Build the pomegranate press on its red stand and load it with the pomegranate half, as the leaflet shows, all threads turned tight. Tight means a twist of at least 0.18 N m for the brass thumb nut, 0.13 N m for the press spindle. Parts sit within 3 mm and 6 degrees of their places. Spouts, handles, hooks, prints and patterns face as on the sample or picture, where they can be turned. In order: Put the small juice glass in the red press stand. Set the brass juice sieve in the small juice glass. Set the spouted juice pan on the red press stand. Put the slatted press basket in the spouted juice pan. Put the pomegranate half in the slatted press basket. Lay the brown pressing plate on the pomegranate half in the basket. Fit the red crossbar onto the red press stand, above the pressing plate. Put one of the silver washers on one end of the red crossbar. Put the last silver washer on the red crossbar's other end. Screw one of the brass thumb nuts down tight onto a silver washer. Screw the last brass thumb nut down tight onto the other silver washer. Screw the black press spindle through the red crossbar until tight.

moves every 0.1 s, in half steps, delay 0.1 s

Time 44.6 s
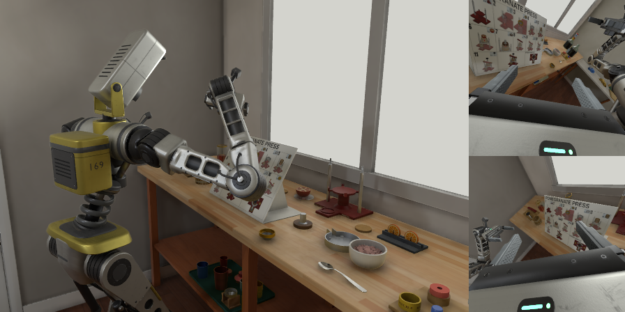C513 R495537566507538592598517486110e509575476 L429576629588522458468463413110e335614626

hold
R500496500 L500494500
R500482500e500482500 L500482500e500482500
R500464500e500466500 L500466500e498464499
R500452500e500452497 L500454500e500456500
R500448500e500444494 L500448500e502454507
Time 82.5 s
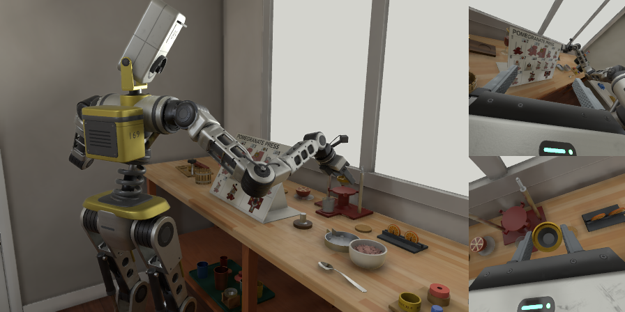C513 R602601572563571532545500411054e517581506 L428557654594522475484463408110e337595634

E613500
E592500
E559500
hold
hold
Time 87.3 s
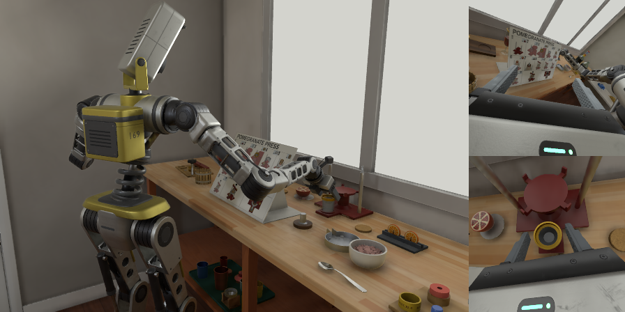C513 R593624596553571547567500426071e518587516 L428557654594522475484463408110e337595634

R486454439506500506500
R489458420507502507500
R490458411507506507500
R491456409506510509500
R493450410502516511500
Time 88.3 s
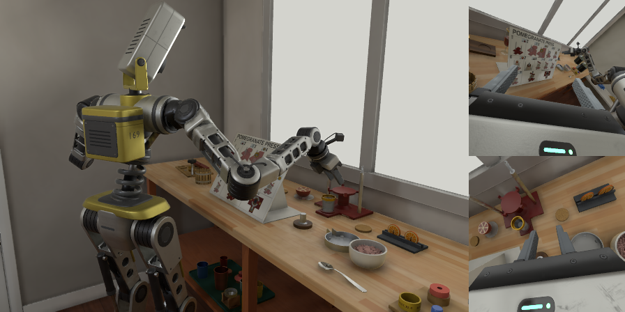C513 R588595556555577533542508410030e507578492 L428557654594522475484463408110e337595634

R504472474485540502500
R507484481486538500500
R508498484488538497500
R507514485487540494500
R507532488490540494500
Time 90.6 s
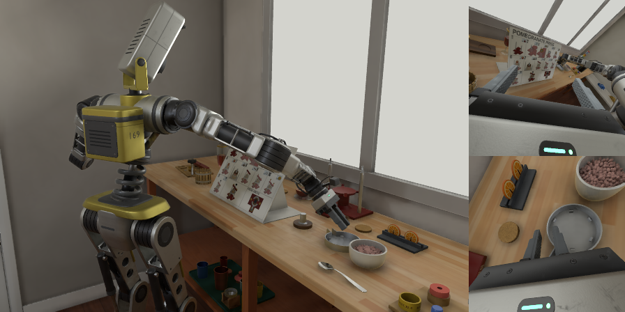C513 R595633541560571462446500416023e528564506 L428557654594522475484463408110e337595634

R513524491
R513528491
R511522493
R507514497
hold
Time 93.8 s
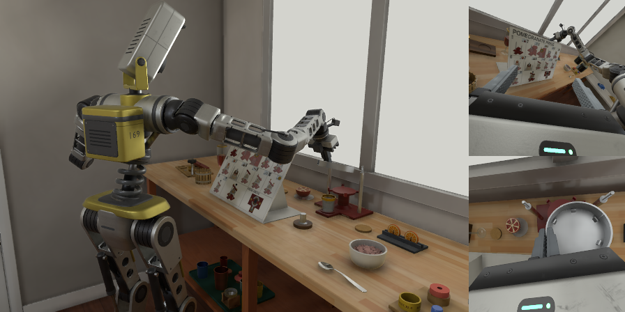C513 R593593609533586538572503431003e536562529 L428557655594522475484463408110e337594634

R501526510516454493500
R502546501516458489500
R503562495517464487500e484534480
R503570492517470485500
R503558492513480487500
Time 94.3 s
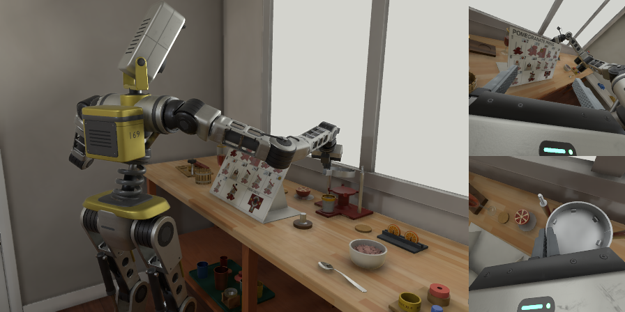C513 R593602612518577561594505466003e534567526 L428557654594522475484463408110e337595634

R502538494508490491500
R502516497503496495500
hold
R500496500
R498498499499500497500
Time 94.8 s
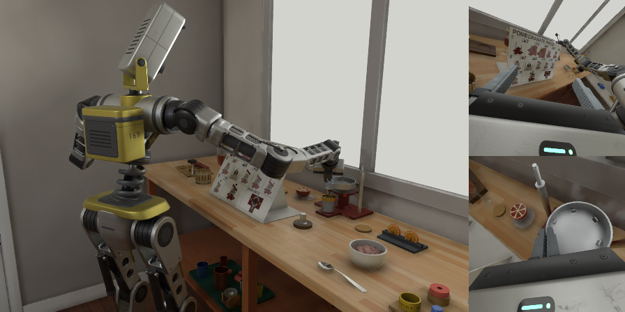C513 R594612611516571569597501476003e531572525 L428557654594522475484463408110e337595634

hold
hold
hold
R512504507500502500500
R521512516
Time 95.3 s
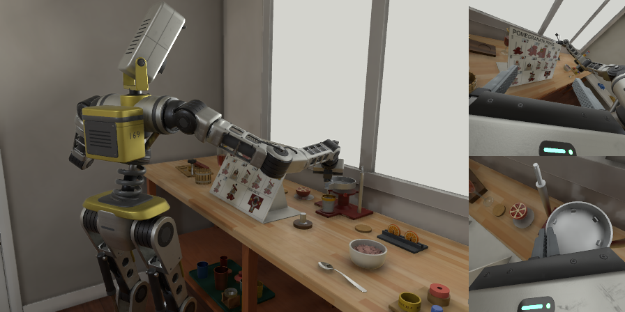C513 R594612611516571568597501476003e531572524 L428557654594522475484463408110e337595634

R520516517501504498500
R516516512
R510516506501502498500
R504516500
R500510500
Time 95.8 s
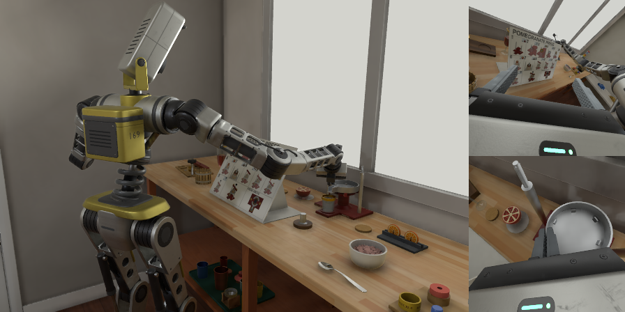C513 R598617614518571569597501474003e532575532 L428557654594522475484463408110e337595634

hold
hold
hold
R501500498500500500512
hold
hold
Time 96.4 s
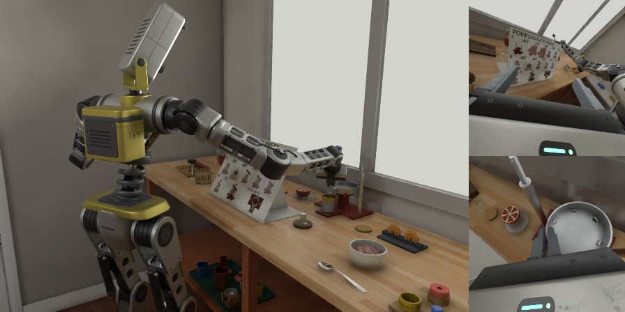C513 R598618614518570569597501474015e531575532 L428557654594522475484463408110e337595634

hold
R498498499 L501500503
R495482492 L500498514502494504500
R494460487 L499496528505488510500
R484442499501502503500 L499492547510484518500
R474430519500504507500 L499490561512478522500
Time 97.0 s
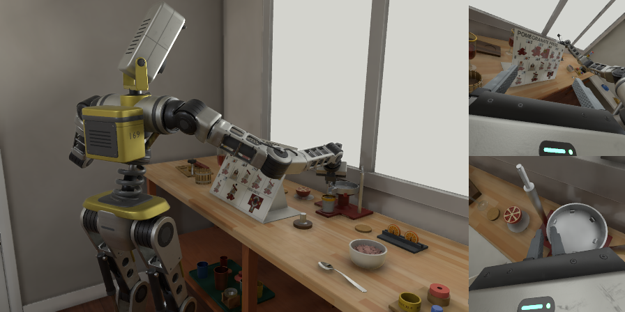C513 R597614613518571569596501474015e532573529 L428557658594526480490464407110e336593636

R465424537499504509500 L498490570514476523500
R456420548499506509500 L497490569514474523500
R449422555499508509500 L497490569514474523500
R446424556500508507500 L497490569514474523500
R441430555500508507500 L497488569516476524500
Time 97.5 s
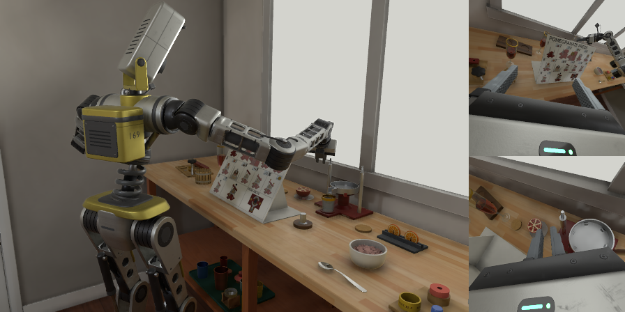C513 R587593623517572567595508468015e535567529 L428554676588547505517477404110e335579648

R435434554500510507500e504500538 L495488568514476523500
R430440555500512504500 L494490562512476522500
R427446556499512502500 L495490556512480519500
R424450554500512500500 L498492541509484515500
R420456551500512500540 L498494525506490509500
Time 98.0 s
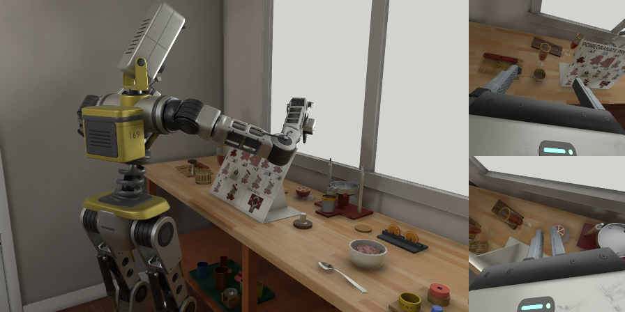C513 R569575638521573565590511459015e536565540 L427551694573562530541496409110e340568657

R416464551498514499540 L497496512502494504500
R412470549498514496540
R409476547499514494540
R407482546499514494540
R406488545499512494517
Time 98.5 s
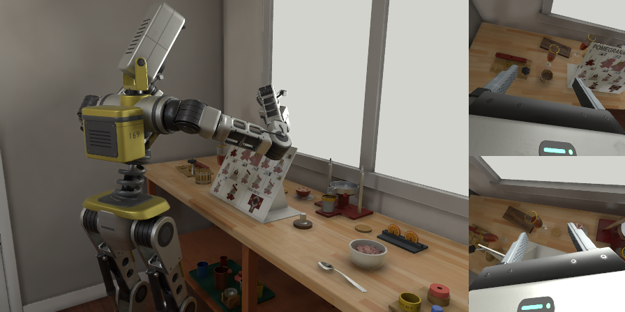C513 R545565652531573561585508447094e534565559 L426550697568564535546500411110e341565658

R406492545500512493500
R404496543499510490500e477474570
R403500541499508490500e481454564
R404506539498506492500e478450562
R403512538498504492500e474448559
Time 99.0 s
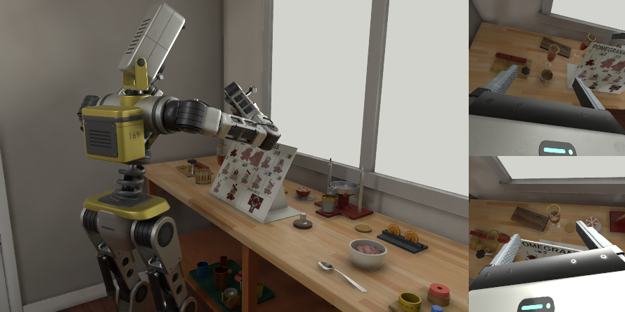C513 R519563664543570556579501438110e528560579 L426550697568564535546500411110e341565658

R403518538499500490500e467448560
R403524538500498488500e457452560
R405532537501494491500e453454556
R407538538501492491500e449454551 Le504504500
R415548541503486492500e448476545
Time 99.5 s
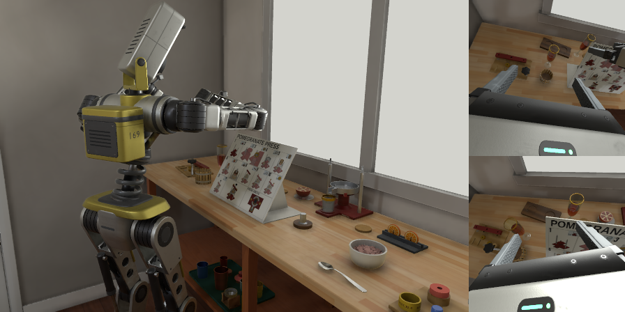C513 R492569674550566556578493438110e517546596 L426550697568564535546500411110e341565658

R423558544504480493500e452510536
R435574544504474498500e465530523
R443586545502468501500
R454592542501464506500
R461598539500460507500
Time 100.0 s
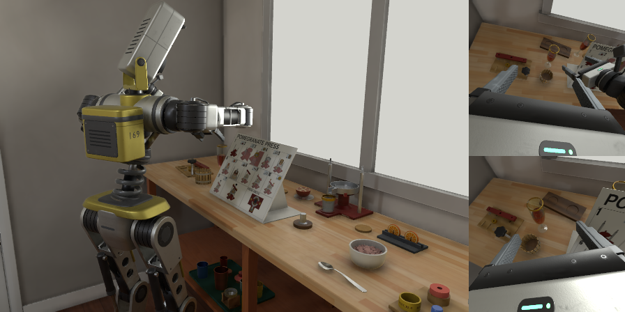C513 R472587686541562567589490455110e506548605 L426550697568564535546500411110e342566658

R467598538500458507500
R468598536499460509500
R471592531499462509500
R474582526500466507500
R481560519501474506500
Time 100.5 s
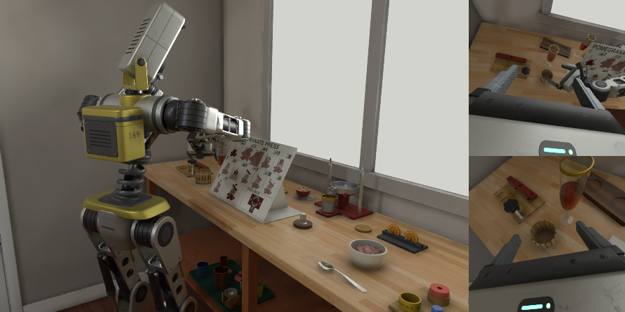C513 R462613697510564576599497489110e503561603 L426550697568564535546500411110e342566658

R488538511500482504500
R497518505e496500502
hold
R500500500
hold
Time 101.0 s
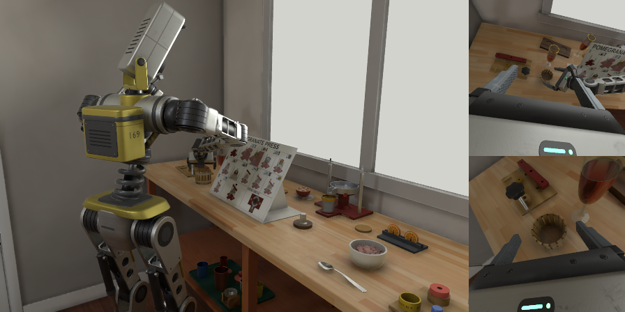C513 R459623700497564577600500503110e501565603 L426550697568564535546500411110e342566658

hold
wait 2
R504510509500498500500
R504520519
R502526520
R501528517
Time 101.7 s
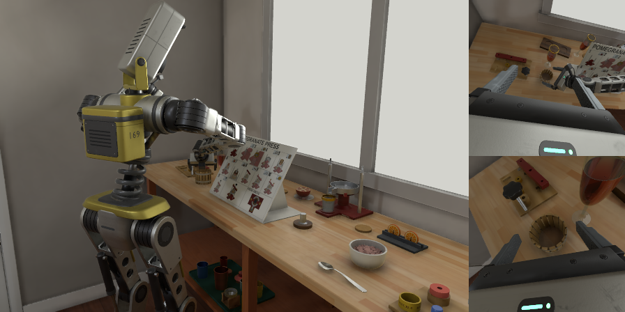C513 R459625702497564577600500504110e499566603 L426550697568564535546500411110e342566658

R501530517
R501530517
R499528513
R498520511
R501512506
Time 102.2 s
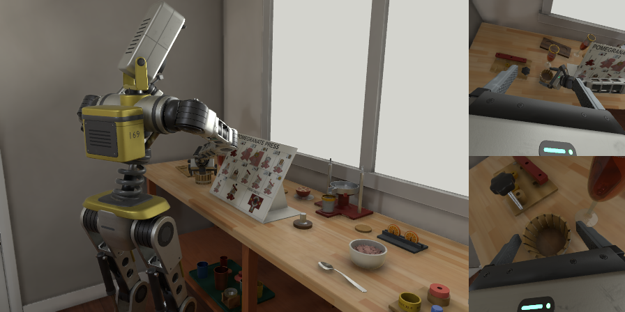C513 R459633707497564576600500504110e492570605 L426550697568564535546500411110e342566658

hold
R500500500
R500498500500500500464
hold
hold
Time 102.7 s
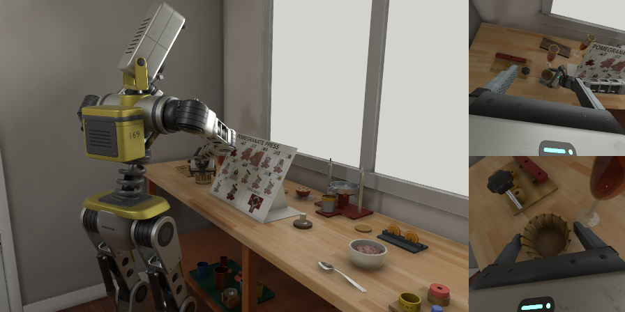C513 R459634707497564576600500504086e490570605 L426550697568564535546500411110e342566658

hold
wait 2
R500480500500500500490
R502456497500504500500
R508434484498516506500e539468498
R515420469496530510500e546464494
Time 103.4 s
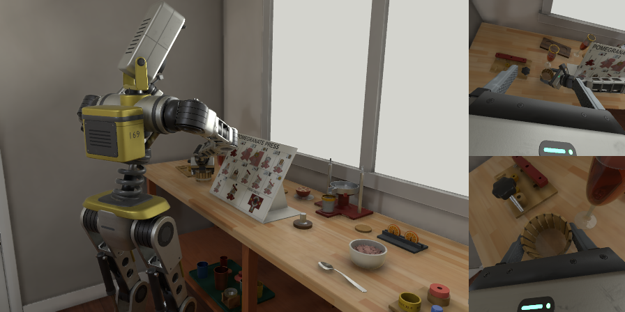C513 R460630707498564576600500503081e493568605 L426550697568564535546500411110e342566658

R522412457495540511500e546464491
R525408449493546515500e539464491
R527406446493546515500e533462493
R529406447493544515500e528462494
R530408448493540515500e525460494
